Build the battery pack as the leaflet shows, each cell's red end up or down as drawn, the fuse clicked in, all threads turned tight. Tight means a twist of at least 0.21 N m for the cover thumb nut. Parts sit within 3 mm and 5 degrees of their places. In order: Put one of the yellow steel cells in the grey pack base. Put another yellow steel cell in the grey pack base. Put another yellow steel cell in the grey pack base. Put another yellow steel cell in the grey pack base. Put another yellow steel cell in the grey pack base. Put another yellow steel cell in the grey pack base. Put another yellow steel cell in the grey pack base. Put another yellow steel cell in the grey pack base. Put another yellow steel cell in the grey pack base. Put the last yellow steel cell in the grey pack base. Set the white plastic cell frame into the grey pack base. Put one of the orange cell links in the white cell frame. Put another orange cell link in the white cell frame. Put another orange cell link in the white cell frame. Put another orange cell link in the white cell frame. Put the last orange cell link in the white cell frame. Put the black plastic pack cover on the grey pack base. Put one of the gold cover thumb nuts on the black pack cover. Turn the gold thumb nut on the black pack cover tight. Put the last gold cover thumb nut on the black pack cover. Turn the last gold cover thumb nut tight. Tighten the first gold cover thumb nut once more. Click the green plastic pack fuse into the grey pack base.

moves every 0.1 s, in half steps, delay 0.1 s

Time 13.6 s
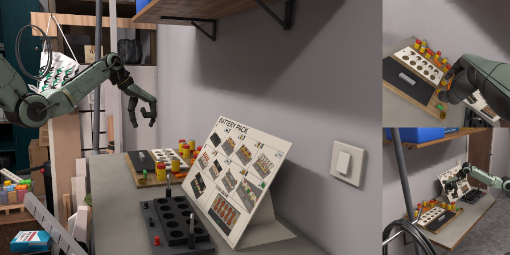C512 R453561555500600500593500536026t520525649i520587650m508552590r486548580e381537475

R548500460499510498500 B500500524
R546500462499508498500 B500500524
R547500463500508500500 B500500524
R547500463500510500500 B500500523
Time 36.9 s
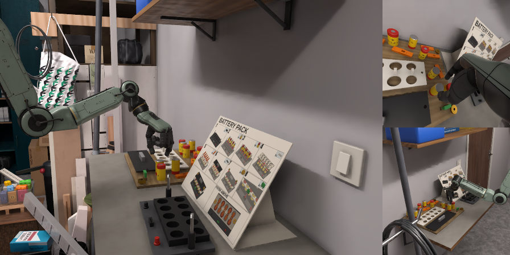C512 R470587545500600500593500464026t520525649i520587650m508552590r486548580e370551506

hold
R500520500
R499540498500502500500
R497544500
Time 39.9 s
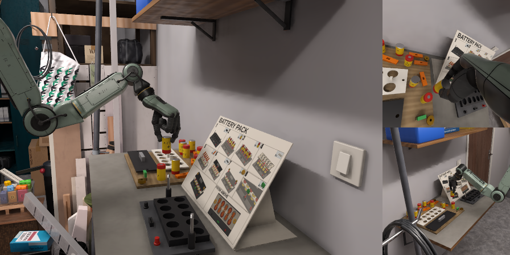C512 R479570528500600500597500474014t520533648i520579650m508553577r486550568e376549503

R546512406499484498500r500501499
R543512406499482498500
R541512405499482498500
R538510402500484497500t502512497i502488497
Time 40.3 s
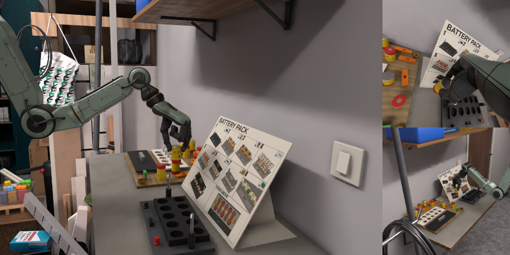C512 R489573507499600500599501488015t519533648i520579650m508554576r486552567e380549495

R535512402502484499500t501511497
R532512401500484500500i501489497
R531512400499484498500
R526512399499484498500
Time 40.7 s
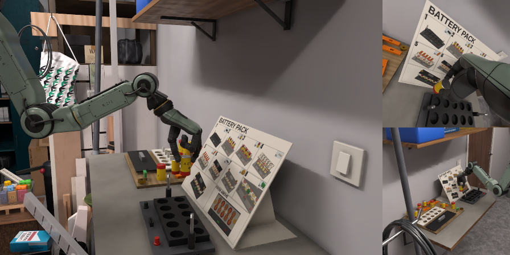C512 R497576485499600500600501500015t520533648i520579650m508554576r486552567e385547487

R520510398499484498500t502513497i502487497
R514510398499484498500t502514497
R510512396502484499500i502486496
R510512396502484499500
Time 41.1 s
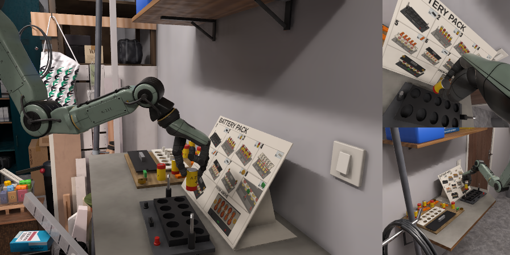C512 R501579462500600500599500513015t520533648i520580650m508554576r486552567e391543477

R509512397499484498500t501513497
R507514398499484498500t501513497i502487497
R508518403500484500500
R507528424500488500500
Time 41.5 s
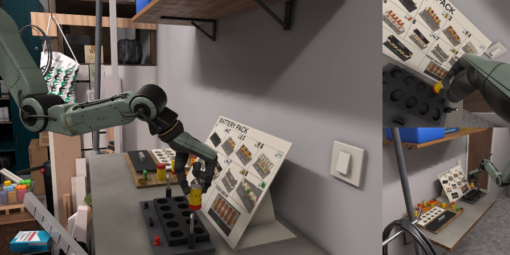C512 R503582440500600500597500526015t520533648i520579650m508554576r486552567e397537465

R503542458499494498500
R499540486t501512497i502488497
R499518498t501511497
R498502501i501489497
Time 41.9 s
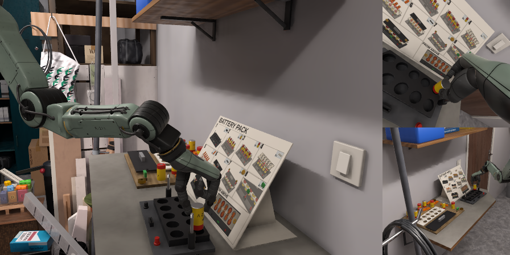C512 R504590431500600501595500530015t520533648i520579650m508554576r486552567e401532458

hold
hold
Rt501513497i502487497
Rt501514497
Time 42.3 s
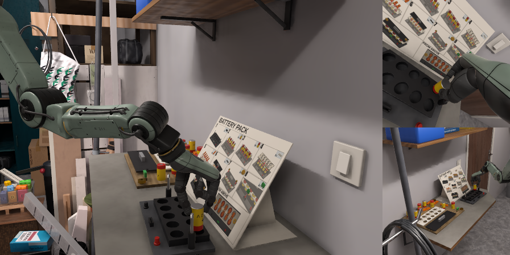C512 R504590431501600500595499530015t520533648i520579650m508554576r486552567e400533458

Ri502486496
hold
R500500500t501513497i502487496
R503504500
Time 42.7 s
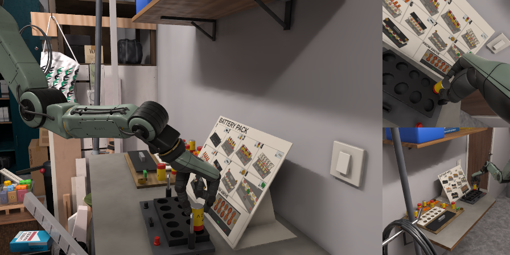C512 R504590431501600500595499530015t520533648i520579650m508554576r486552567e400533458

R504508499
R502508499
R500506500t502515496i502486496
R498506501t502516496i502485496
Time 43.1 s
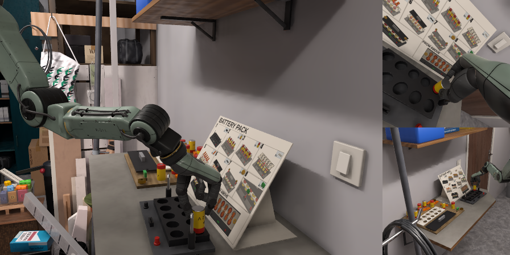C512 R505592431501600500595499530015t520533648i520579650m508554576r486552567e401532458

R498508501
R498512501
R500516500
R500516500
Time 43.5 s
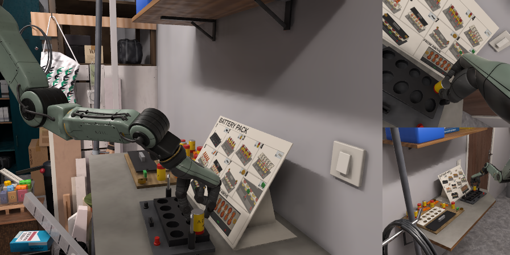C512 R504595431501600500595499530015t520533648i520579650m508554576r486552567e401532458

R500512500
hold
hold
hold
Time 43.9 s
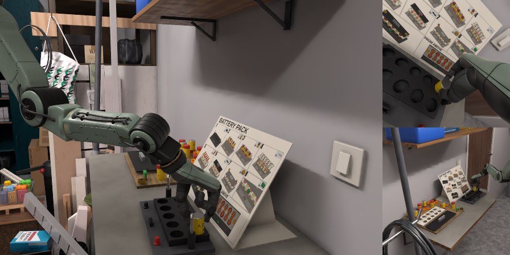C512 R504597431501600500595499530015t520533648i520579650m508554576r486552567e401532458

R500500500t501508498i501493498
Rt501500500i500499500
Rt500499500i500501500
Rt500499500
Rt500499500i500501500
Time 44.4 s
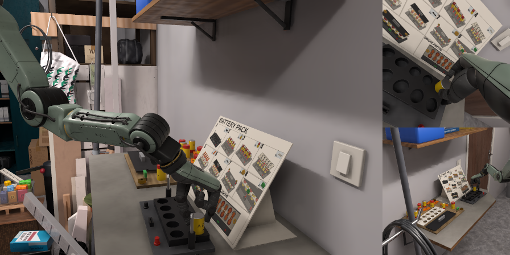C512 R505597431501600500595499530017t520531649i520581650m508554576r486552567e401532458

Rt500499500
Rt500495500i500505500m500500501r500500501
Rt500494500i500506500m500499506r500498506
Rt500495500m500498509r500497508
Rm500498509r500497508
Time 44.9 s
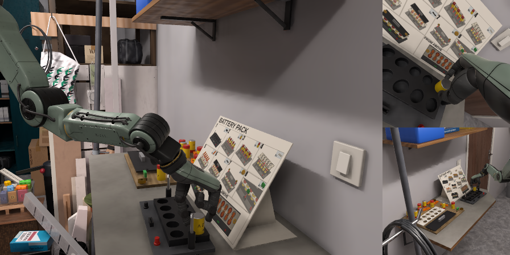C512 R505597431501600500595499530025t520526649i520586650m508553579r486550571e401532458

Rm500500507r500499506
Rm500500505r500500504
R497484502i499499500r500500503
R496456508
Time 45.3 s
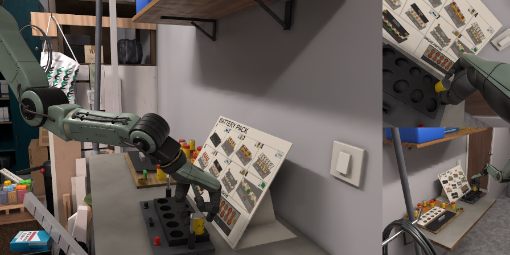C512 R504597431501600500595499530026t520525648i520588650m508552588r486548578e401532458

R493438523
R484434548500502500500
R476448574501506502500
R473472592501506502500
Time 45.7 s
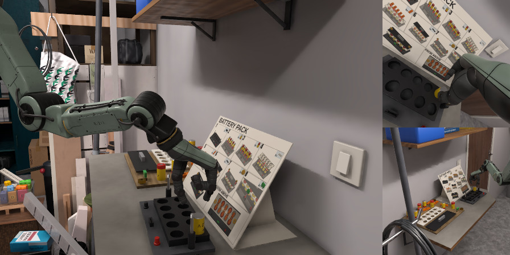C512 R502584438501600500596499529026t520525648i519587650m508552589r486548579e398536462

R470490602501506502500
R468498606501506502500
R468498606500508500500
R467498604501508502500
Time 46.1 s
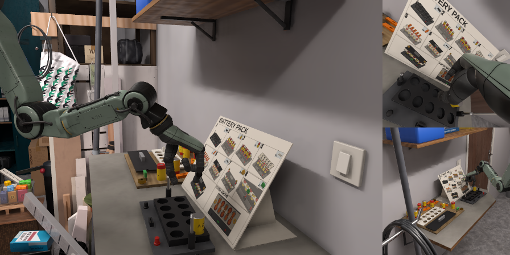C512 R495581461501600500597499524026t520525648i519587650m508552589r486548579e388544473

R467498604501506502500
R467498604501506502500
R467500604501506502500
R468500603500506500500
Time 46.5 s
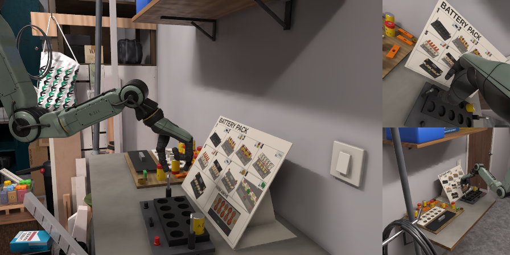C512 R488580484501600500598499518026t520525648i519587650m508552589r486548579e379549483

R468498603500506500500
R467498604501506502500
R467498604501506502500
R467498601501506502500
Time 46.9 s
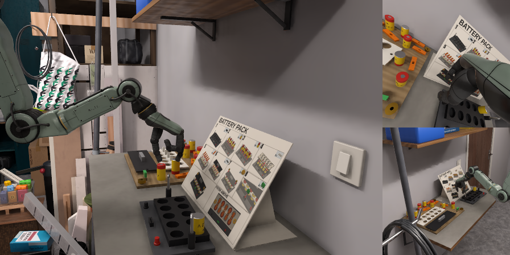C512 R481580507500600499599500513026t520525648i519587650m508552589r486548579e371552490

R469500600501506502500
R469506600501506502500
R476518580500506500500
R486538547
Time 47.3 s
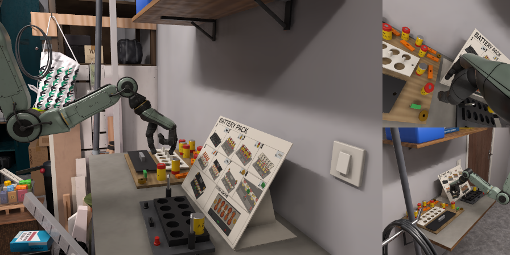C512 R474581529500600499600500508026t520525648i519587650m508552589r486548579e367553496

R493540518
R498520504
R500504500
hold
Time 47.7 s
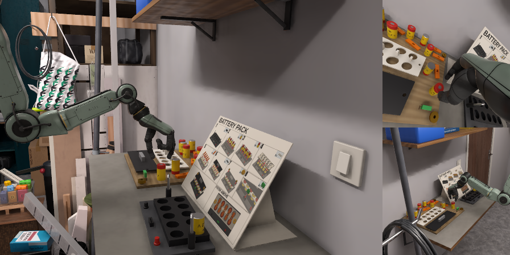C512 R472587533500600499600500507026t520525648i519587650m508552589r486548579e365553497

hold
hold
R502520499
R502540499502500499500
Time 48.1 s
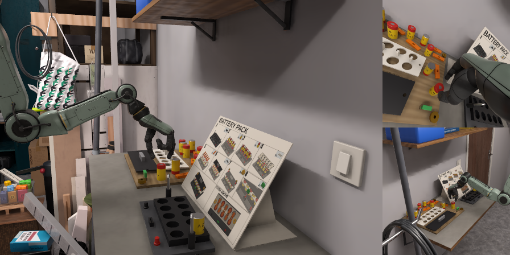C512 R473587533500600500600500507026t520525648i519587650m508552589r486548579e365553497

R499546498
R497538500
R500524500
R500512500
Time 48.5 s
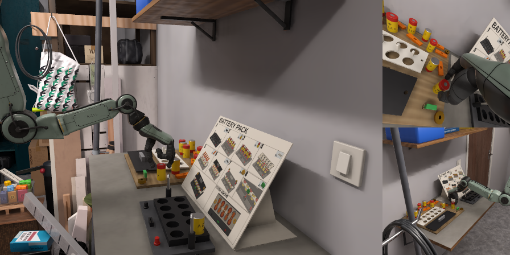C512 R472596532500600500600500507026t520525648i519587650m508552589r486548579e363554496

R500506500
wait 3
Rt500503500i501496500
Rt500507500i501494500
Rt500504500
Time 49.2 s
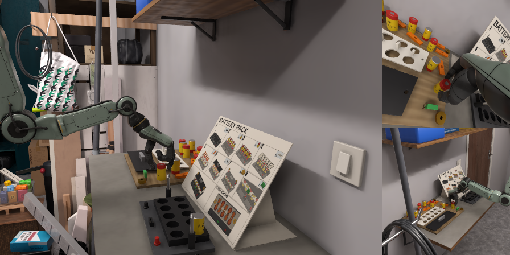C512 R472598532500600500600499507025t520525648i519587650m508552589r486548579e363554496

Rt499504500i500495500
Rt500503500i500495500
Ri500499500
Rt500504500
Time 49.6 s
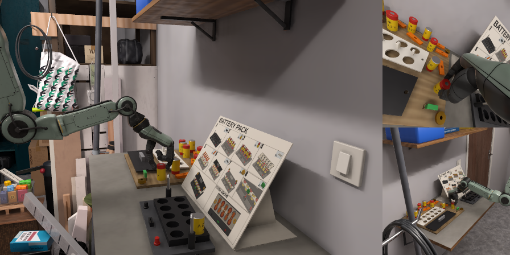C512 R472598532501600500600499507017t519531649i520581650m508552589r486548579e363554496

Rt500506499i501492498m500500499r500500499
Rt501512497i502484496m500500496r500500497
Rt502515495i503480494r500500496
R502484499t502515496i503483495m500500496
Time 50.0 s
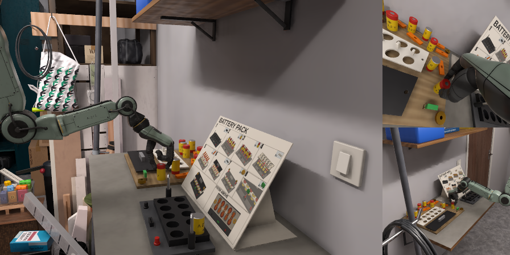C512 R472598532500600500600500507014t519533649i520579650m508552588r486548578e363554496

R505454494t501515496m500500496r500500497
R516434478t501516496i502484496m500500496r500500497
R529432455t501517496m500500496r500500497
R543450434m500500496r500501497
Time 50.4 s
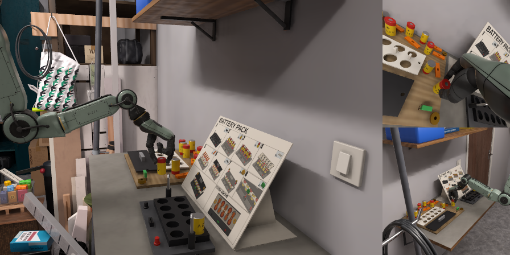C512 R474589530501600500600499507014t519532648i521578650m508552583r486548574e365553496

R552474417t502516496m500500496r500501497
R555492407500498503500t502514497i502485496m500500497r500501497
R555496404500498500500t502512497i502487496m500501497r500501497
R551498402t501511498i502488497
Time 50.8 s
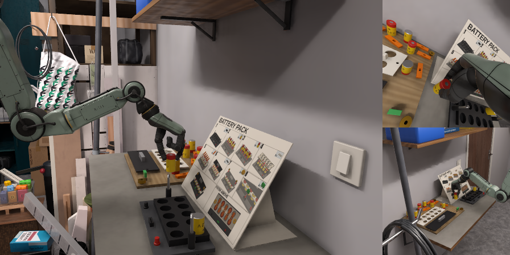C512 R484583513500600501600500508014t519532648i520578650m508552578r486549570e374551493

R544498400499500498500t501510498i502489498m500502498r500501498
R540498398r500502499
R534498397499498498500i501490498
R528498395t501509498i501491497
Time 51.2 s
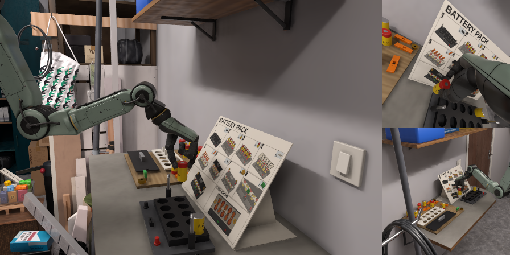C512 R495583491500600501600500508015t520532649i521578651m508554575r486551568e382548487

R521498393t501507499i501493498
R514498391t501505499i501495498m500499502
R507498391t501506499i501494499r500499501
R505500392500498500500t501508498i501493498
